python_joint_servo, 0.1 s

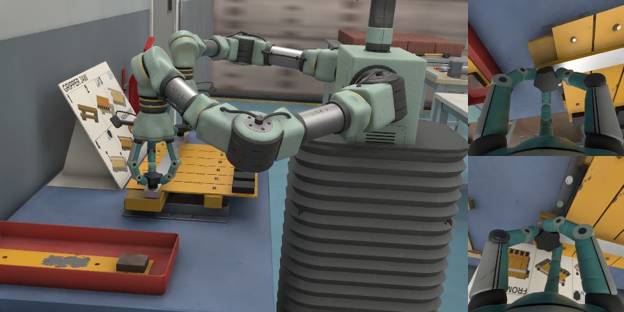R joints 94 28 -87 90 -126 116 125, 539 -137 101, 0 0 -100, 22 98 0, 33, tips 0 -22 144, 21 -10 140, -6 28 142. L joints 76 44 -58 90 139 -147 -154, 536 304 104, 0 0 -100, 27 -96 0, 34, tips 0 27 145, 21 -12 145, -21 -11 144. Torso joints 288. Base. Camera 314 1422 516, 4 -95 -30, -100 -6 5
right.servo_j([1.639, 0.497, -1.526, 1.563, -2.194, 2.025, 2.183])
right.gripper.move(0.033)
right.move_thumb(0.000, -0.022, 0.144)
right.move_index(0.021, -0.010, 0.140)
right.move_middle(-0.006, 0.028, 0.142)
left.servo_j([1.335, 0.769, -1.010, 1.567, 2.420, -2.562, -2.694])
left.gripper.move(0.034)
left.move_thumb(0.000, 0.027, 0.145)
left.move_index(0.021, -0.012, 0.145)
left.move_middle(-0.021, -0.011, 0.144)
torso.move(0.288)
base.move(0.000, 0.000, 0.000)

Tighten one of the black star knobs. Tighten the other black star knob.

right.servo_j([1.633, 0.490, -1.509, 1.549, -2.207, 2.043, 2.284])
right.gripper.move(0.017)
right.move_thumb(0.003, 0.000, 0.132)
right.move_index(-0.014, 0.013, 0.126)
right.move_middle(0.001, -0.021, 0.121)
left.servo_j([1.332, 0.763, -1.004, 1.558, 2.420, -2.571, -2.718])
left.gripper.move(0.019)
left.move_thumb(-0.002, 0.001, 0.133)
left.move_index(0.002, 0.020, 0.125)
left.move_middle(0.015, -0.008, 0.124)
